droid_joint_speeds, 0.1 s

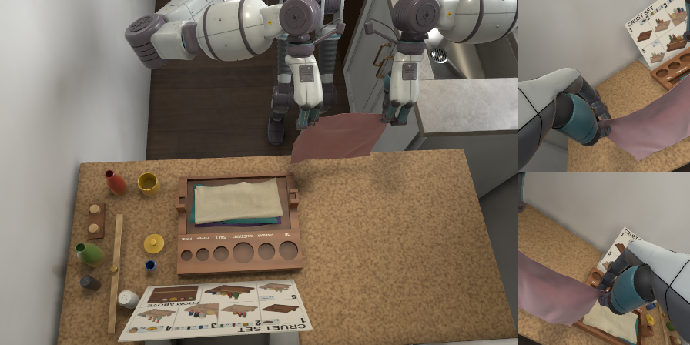R joints 110 48 -56 126 62 -101 64, 655 -137 308, 10 1 -100, 99 4 10, 0, tips 19 56 151, 30 72 154, 6 73 153. L joints 136 45 -86 125 69 -89 80, 652 80 310, 10 0 -100, -100 -1 -10, 0, tips 21 -51 152, 30 -69 154, 6 -68 154. Torso joints 438. Base. Camera 1215 -303 1214, -40 4 -91, 3 100 3

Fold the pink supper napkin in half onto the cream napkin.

[-0.05, 0.19, 0.10, 0.00, 0.08, 0.08, -0.16, 1.00, 0.000, 0.000, 0.000, 0.000, 0.000, 0.000, 0.000, 0.000, 0.000, 0.00, -0.22, 0.03, -0.07, 0.00, -0.08, 0.12, 1.00, 0.000, 0.000, 0.000, 0.000, 0.000, 0.000, 0.000, 0.000, 0.000, -0.001, 0.000, 0.000, 0.00]
